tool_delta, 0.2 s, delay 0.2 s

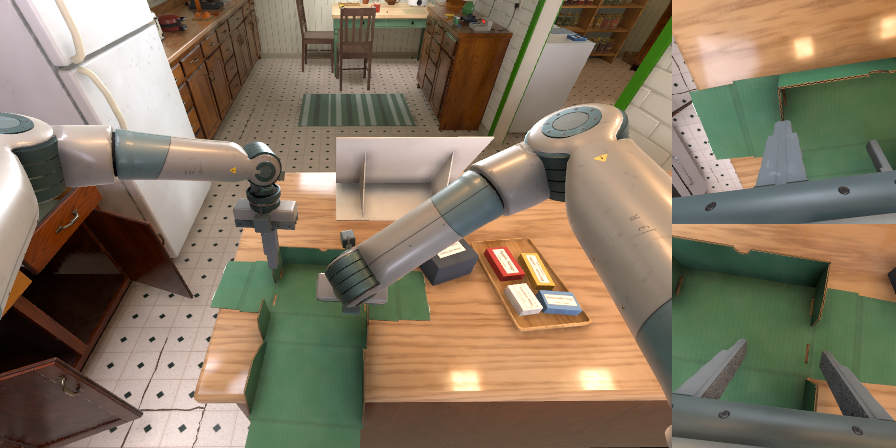R 32 617 385, 2 90 43, 100 1 -6, 100. L -153 588 468, -2 99 -15, 100 1 -7, 0. Base. Camera 667, 0 70 71, 100 0 0

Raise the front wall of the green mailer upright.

R444541471499524500500 L498500513500498500500 B500500500
